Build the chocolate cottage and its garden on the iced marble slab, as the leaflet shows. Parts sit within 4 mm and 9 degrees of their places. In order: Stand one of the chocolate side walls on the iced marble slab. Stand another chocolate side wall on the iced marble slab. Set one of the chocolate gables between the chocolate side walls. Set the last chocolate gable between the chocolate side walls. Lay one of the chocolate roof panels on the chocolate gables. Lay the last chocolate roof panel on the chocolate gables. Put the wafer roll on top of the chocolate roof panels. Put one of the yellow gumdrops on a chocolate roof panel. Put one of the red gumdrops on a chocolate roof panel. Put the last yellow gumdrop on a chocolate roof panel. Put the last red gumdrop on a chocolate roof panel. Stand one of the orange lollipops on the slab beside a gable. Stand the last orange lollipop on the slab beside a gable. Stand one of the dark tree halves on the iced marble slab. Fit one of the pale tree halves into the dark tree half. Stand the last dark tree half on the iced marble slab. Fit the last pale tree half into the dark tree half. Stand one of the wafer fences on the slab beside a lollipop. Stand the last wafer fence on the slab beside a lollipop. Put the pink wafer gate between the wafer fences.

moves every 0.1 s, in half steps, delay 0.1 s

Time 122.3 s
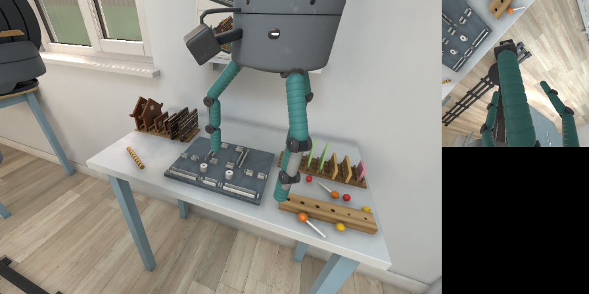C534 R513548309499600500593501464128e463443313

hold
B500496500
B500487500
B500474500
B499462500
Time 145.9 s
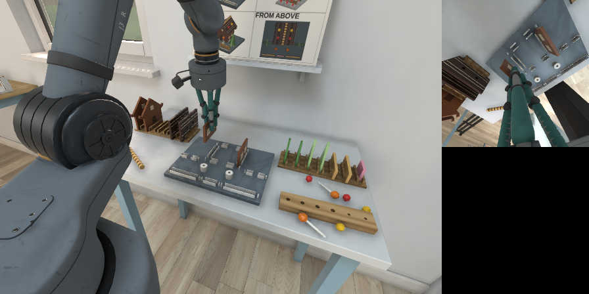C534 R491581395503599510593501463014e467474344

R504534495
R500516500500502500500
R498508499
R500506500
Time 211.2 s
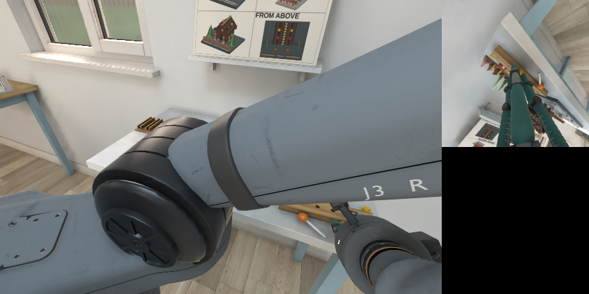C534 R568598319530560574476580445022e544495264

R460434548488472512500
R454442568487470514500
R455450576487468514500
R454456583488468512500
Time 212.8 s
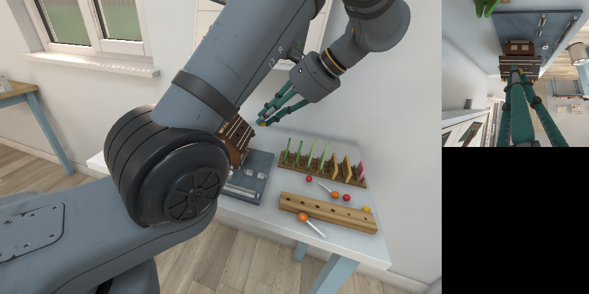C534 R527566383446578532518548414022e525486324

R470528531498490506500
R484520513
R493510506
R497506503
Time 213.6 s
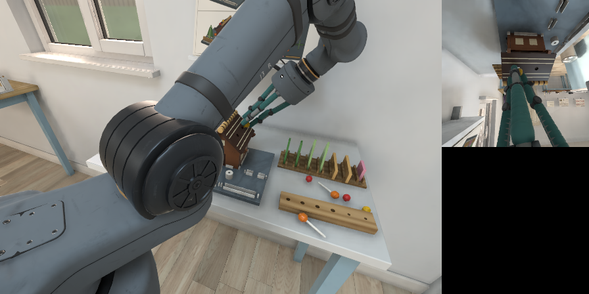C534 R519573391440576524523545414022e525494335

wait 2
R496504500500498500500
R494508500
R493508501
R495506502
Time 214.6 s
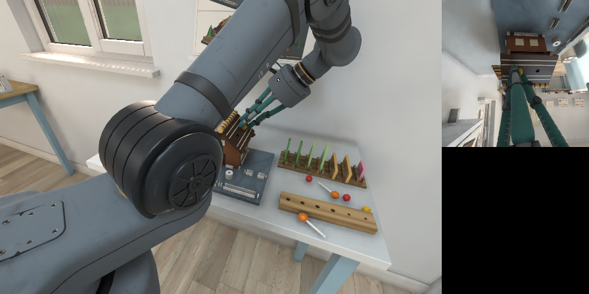C534 R517575392440576524524545414022e524494336

hold
hold
hold
R497502501500500500514
R497502501500500500504
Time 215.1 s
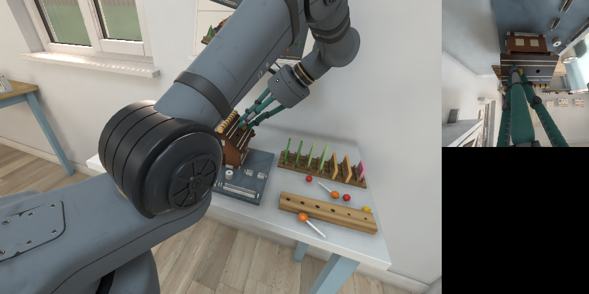C534 R517575392440576524524545414022e524494336

hold
hold
hold
hold
R509490495500500500506
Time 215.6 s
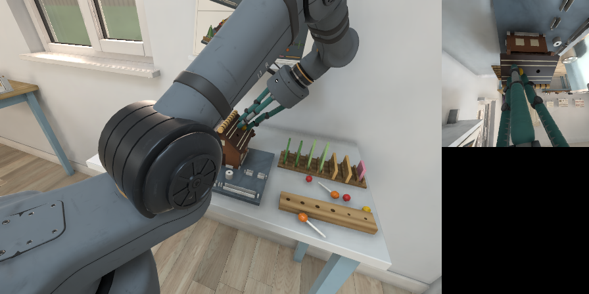C534 R517576392440576524524545414026e524494336

R519478491499500497500
R535464484499494491500
R548454474498488484500
R565464460497482477500
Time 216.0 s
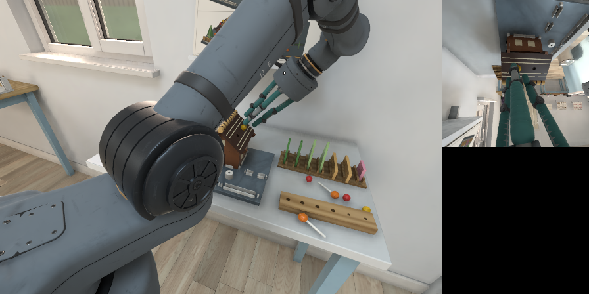C534 R524568388445581521531543415032e524492333

R578482448495480472500
R586500445495478470500
R587516443495478470500
R583530442495478470500
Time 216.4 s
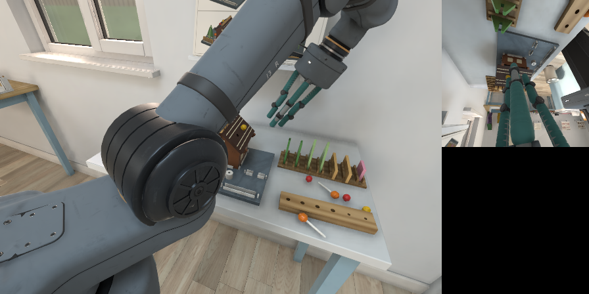C534 R540566378459590512550533420032e526492331

R581540441495478470500
R574552447495478470500
R569564455495478470500
R555578467496478468500
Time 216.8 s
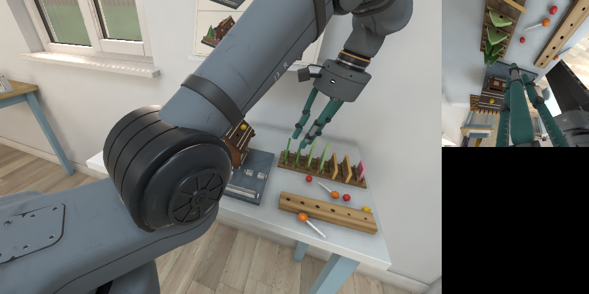C534 R559578365481598503570516431032e529491326

R541586474495480470500e495496496
R523576486497484477500e496502500
R511558494498490484500e496504505
R503536499499496491500
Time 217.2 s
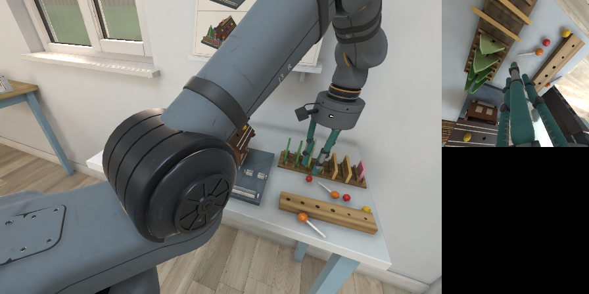C534 R565594361497600500579503439032e529491326

R500520500
R500510500
R500506500
R497504501
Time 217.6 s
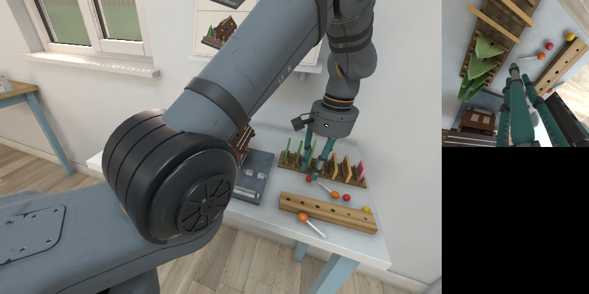C534 R565598361499600500580500440032e529493327

hold
R500500500
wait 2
R502504501
R503510503501498498500
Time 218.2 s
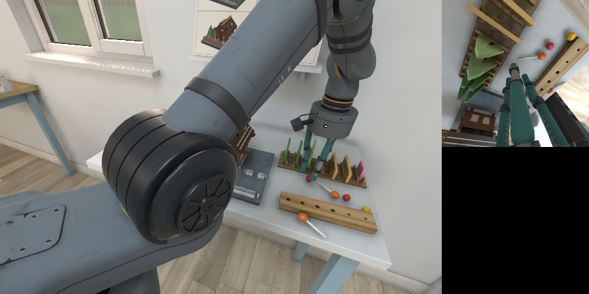C534 R565598361499600500580500440032e529493327

R503516503
R499520502
R500520500
R500518500
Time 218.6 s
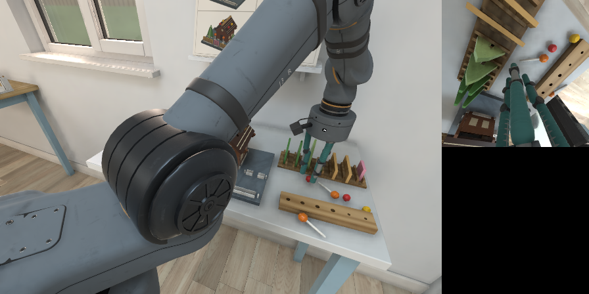C534 R565602362500600500581500441032e530495328

hold
R500502500
hold
hold
R500500500500500500481
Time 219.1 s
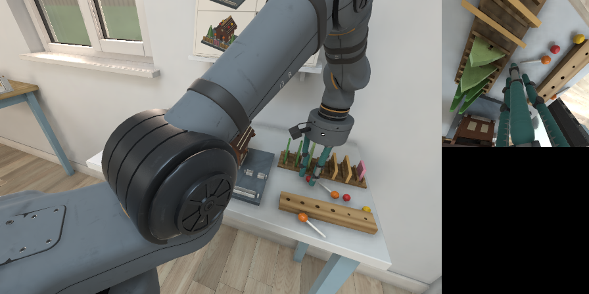C534 R565604362500600500581500441032e530495329

hold
hold
hold
hold
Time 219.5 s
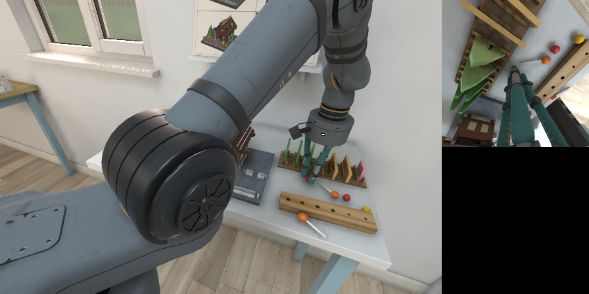C534 R565604362500600500581500441018e530495329

hold
hold
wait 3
R500488500
R500472500
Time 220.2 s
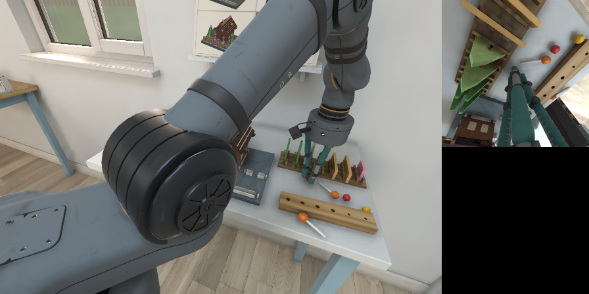C534 R565603362500600500581500441016e530495329

R496446500496498494500
R488426502492494488500
R475414509490492487500
R460412513488492486500
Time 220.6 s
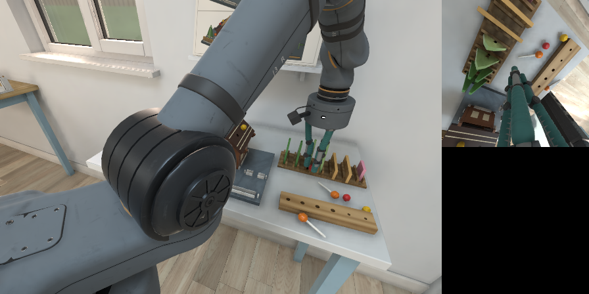C534 R563588362507600497582492444016e522486327

R447420519487492484500
R433430524487492484500
R423438528487492484500
R418450531487492486500
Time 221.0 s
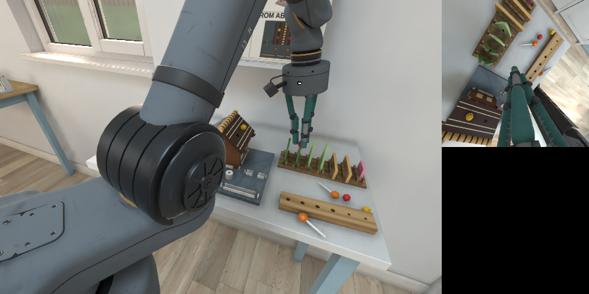C534 R551573367518598491584480449016e509478328

R413460531488492486500
R411466532489490485500
R409470531489490485500
R406474532489492485500
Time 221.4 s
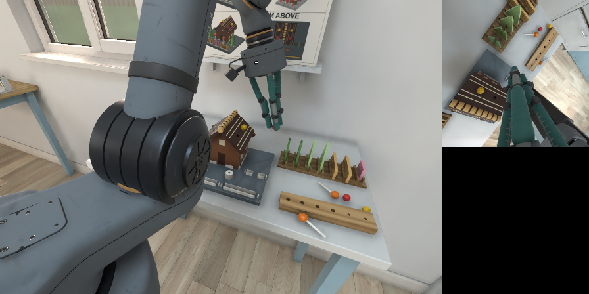C534 R530564374532593485584464458016e489473333

R405480534487492484500
R405484534489492485500
R407488535489492485500
R408492533489492485500
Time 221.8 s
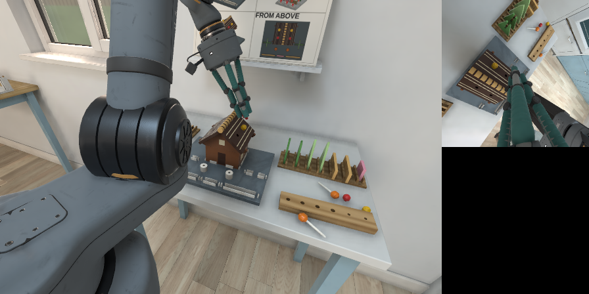C534 R512560380543588480581453466016e478473339

R405500534489492485500
R409512531489492485500
R424536527491492485500
R447554519492492488500
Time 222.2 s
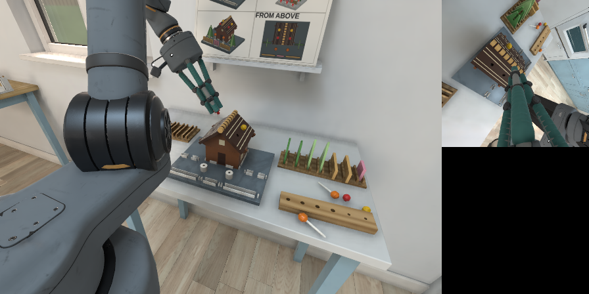C534 R492561387554581476577441475016e462477350

R475556507495494491500
R498544499497496497500
R508528497
R508514497
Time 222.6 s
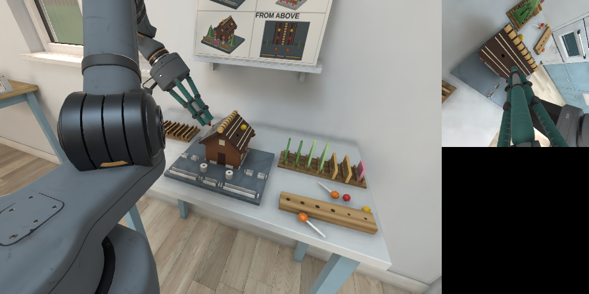C534 R487572388560576475573435481016e454484358

R505506498
R503502499
R503502499
hold
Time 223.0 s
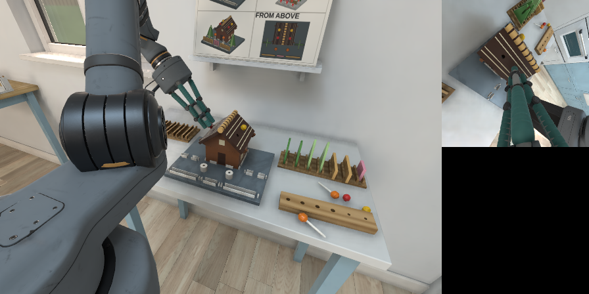C534 R488573388560576475574436480016e455484358

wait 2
R504502502
R506506500
R507508499
R505508498
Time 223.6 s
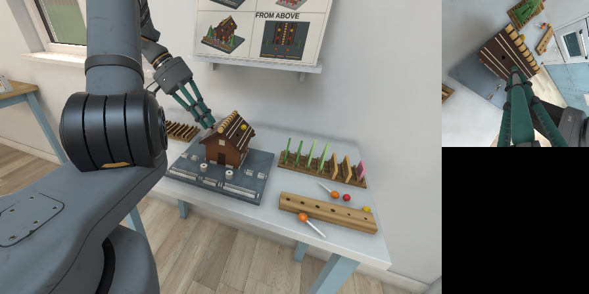C534 R489574388560576475574436480016e455485358

R505506498
R505506498
R505506498
R505506498
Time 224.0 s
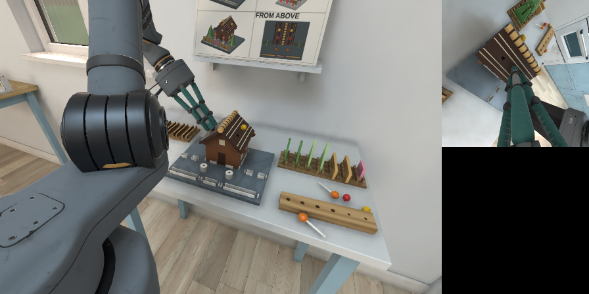C534 R490576388560576476574436480016e456485358

hold
hold
hold
R503502499500502500514
R503502499500502500505
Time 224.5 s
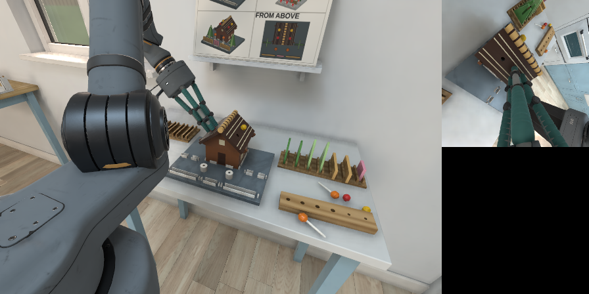C534 R491576387560576476574436480016e456485359

R503502499500500500500
hold
hold
hold
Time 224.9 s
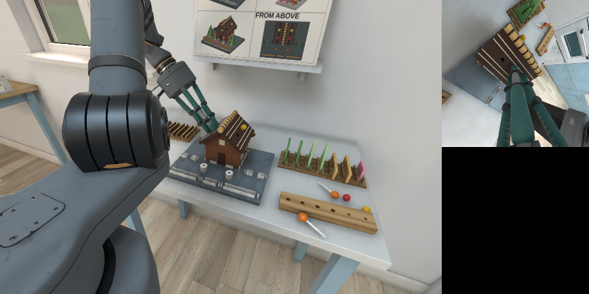C534 R491577387560576475574436480021e456485359

R491490505500500500515
R482474507
R480452507500500504500
R488434504503498508500
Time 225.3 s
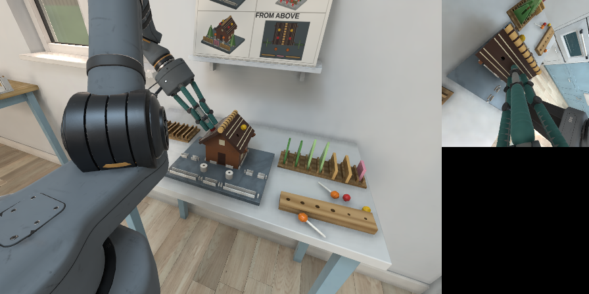C534 R489574388560576475574436480025e455484358

R516428487504498512500e534462449
R549432471505498513500
R578456459505500515500
R588484455505500515500
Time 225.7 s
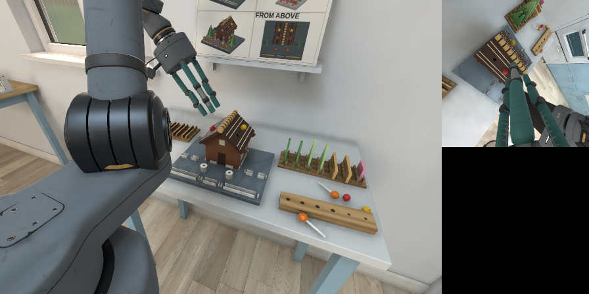C534 R492559386554582479579443479036e462476347

R591502454504498512500
R592510452504498512500
R592516452505498515500
R593520454505498515500
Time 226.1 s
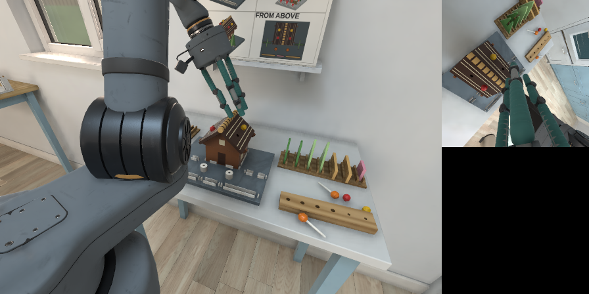C534 R512558376544588482585453479036e476471334

R593522454505500513500
R591526454507500514500
R590528456506498516500
R591528454505498515500
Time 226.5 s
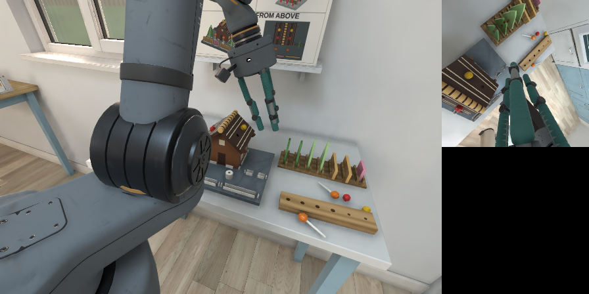C534 R533563366534593486590464478036e490470325

R591530454505498513500
R588530455507498514500
R588532455507498514500
R590534456505498513500
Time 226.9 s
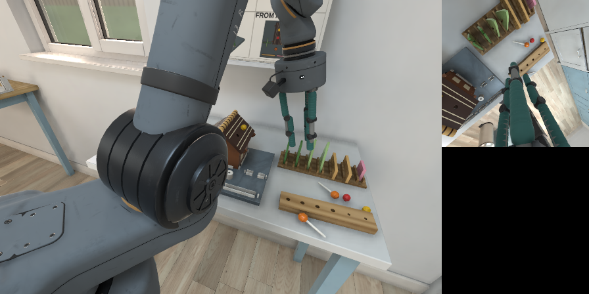C534 R552570356523597490594475478036e505472319

R588536457505498513500
R588538457507498514500
R585542458508498512500
R583546457506498511500
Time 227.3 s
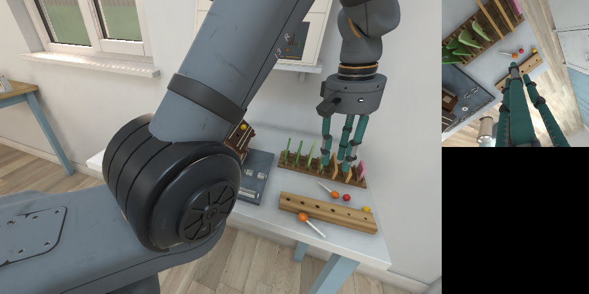C534 R574579345510599495597489478036e527483314

R580552460505498513500
R574558464505498513500
R552558474505498509500
R530550485
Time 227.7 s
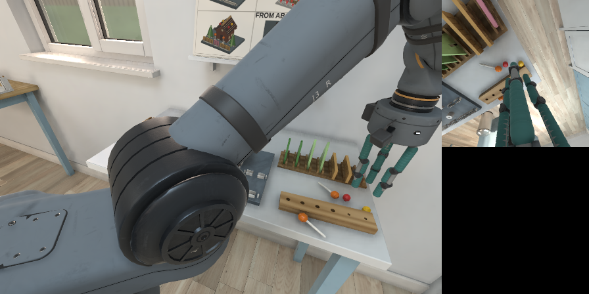C534 R589590337501600499598499479036e541495311

R512530496
R504516502
R499508502
R499506502
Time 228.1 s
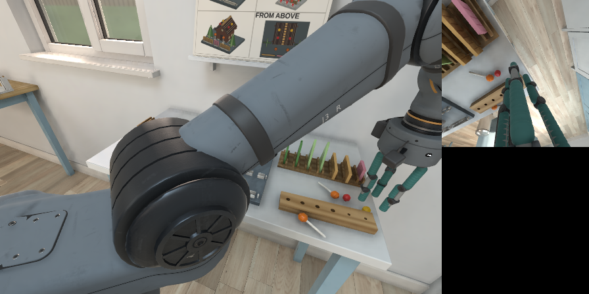C534 R594597335499600500598501480036e545502310

hold
R500502500
hold
R500500500
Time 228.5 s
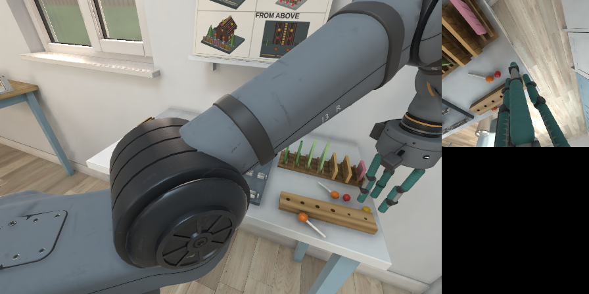C534 R594598335500600500598500480036e545502310

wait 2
R497504501
R496510500
R497518501
R500522500
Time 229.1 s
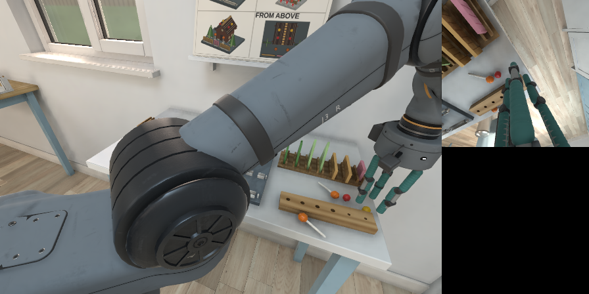C534 R593600335500600500598500480036e545502311

R500520500
R500516500
hold
hold
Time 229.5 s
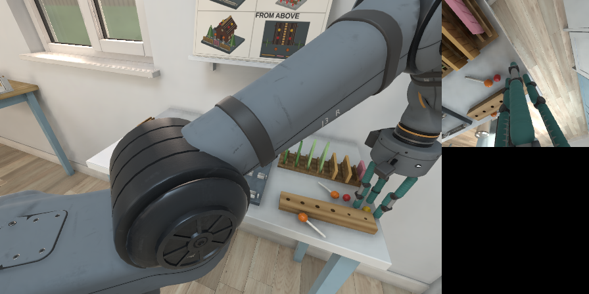C534 R593604335500600500598500480036e546504311

hold
hold
R500500500500500500482
hold
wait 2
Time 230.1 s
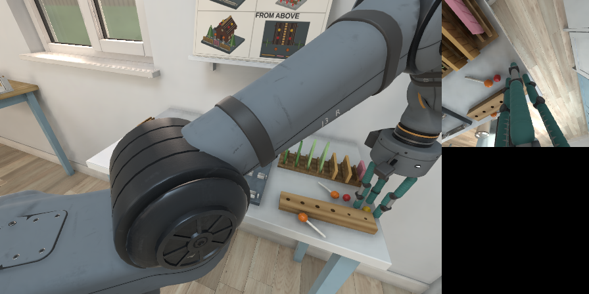C534 R593604335500600500598500480031e546504311

hold
hold
hold
hold
R500488500
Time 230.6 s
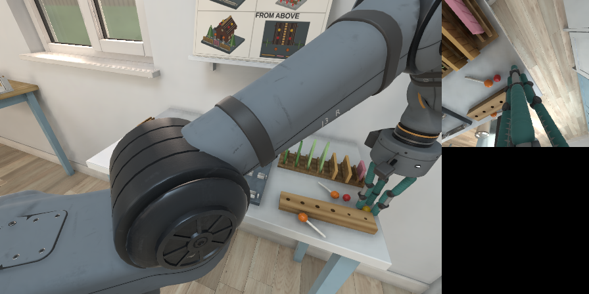C534 R593604335500600500598500480021e546504311

R497472503
R476456516498500495500
R453446530496500490500
R434446544495500487500
